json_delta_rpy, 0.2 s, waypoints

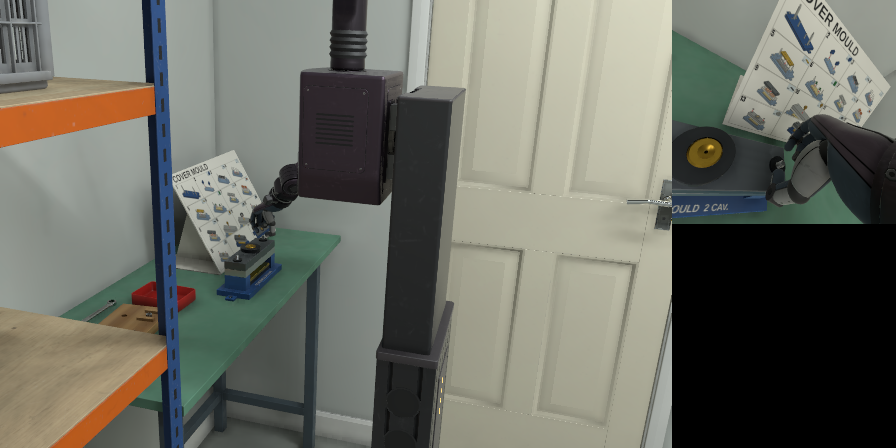R 393 -450 107, 2 2 -100, 89 -45 1, 16, tips 14 19 90, 14 59 91, 5 36 62, -9 34 55, -18 33 50. Base. Camera -247 1107 663, 25 -92 -30, -96 -28 4

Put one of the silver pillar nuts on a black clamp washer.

{"arm": {"position": {"x": 9.5, "y": 34.2, "z": 3.9}, "rotation": {"roll": -0.4, "pitch": 0.0, "yaw": 7.1}, "grip": 0.18, "thumb": {"thumb_x": 0.1, "thumb_y": 0.8, "thumb_z": -0.1}, "index": {"index_x": -0.3, "index_y": -0.7, "index_z": 0.0}, "middle": {"middle_x": 0.0, "middle_y": 0.0, "middle_z": 0.1}, "ring": {"ring_x": -0.1, "ring_y": 0.3, "ring_z": -0.1}, "little": {"little_x": 0.3, "little_y": -0.2, "little_z": 0.1}}}
